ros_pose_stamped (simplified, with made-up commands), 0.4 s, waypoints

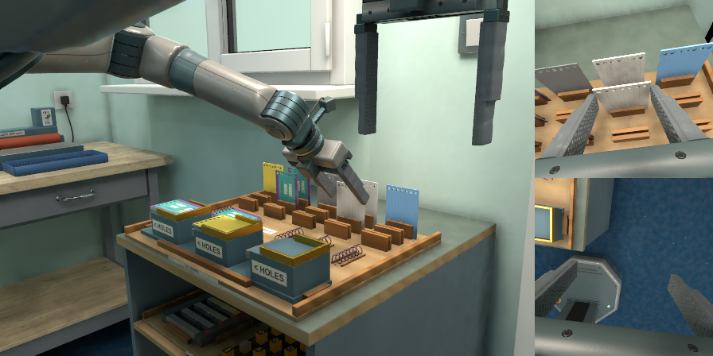R 529 -234 289, 0 0 -100, 0 -100 0, 128. L 826 89 95, 71 0 -70, 0 -100 0, 73. Base. Camera 42 -500 360, 67 71 -23, 72 -69 -3
right_pose: {position: {x: 0.5288, y: -0.2340, z: 0.2895}, orientation: {x: 1.000, y: 0.000, z: -0.001, w: 0.000}}
right_gripper: {position: 0.1280}
left_pose: {position: {x: 0.8261, y: 0.0894, z: 0.0954}, orientation: {x: -0.923, y: 0.002, z: -0.385, w: 0.001}}
left_gripper: {position: 0.0733}
base: {forward: 0.0000, left: 0.0000, turn_left: 0.000}

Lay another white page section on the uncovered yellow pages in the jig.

left_pose: {position: {x: 0.8265, y: 0.0896, z: 0.1053}, orientation: {x: -0.923, y: 0.002, z: -0.384, w: 0.002}}
left_gripper: {position: 0.0715}
base: {forward: 0.0000, left: -0.0001, turn_left: 0.000}
